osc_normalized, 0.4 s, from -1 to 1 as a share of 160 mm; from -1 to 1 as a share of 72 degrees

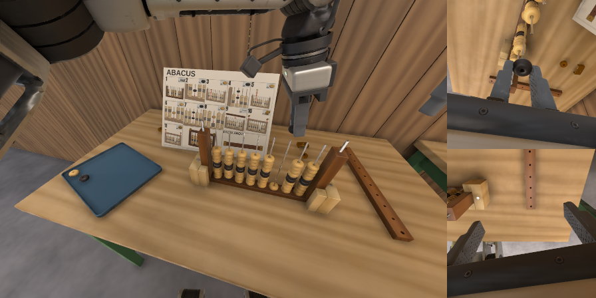R 370 -410 287, 0 0 -100, 0 -100 0, 110. L 392 -147 233, -4 -23 -97, 99 -14 -1, 24. Base. Head 1 41. Camera 124 1 400, 76 2 -66, 2 -100 0

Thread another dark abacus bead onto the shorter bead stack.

[0.000, 0.000, 0.000, 0.000, 0.000, 0.000, -1.00, -0.003, -0.005, -0.028, -0.001, -0.002, 0.000, 0.74, 0.000, 0.000, 0.000, 0.000, 0.000]
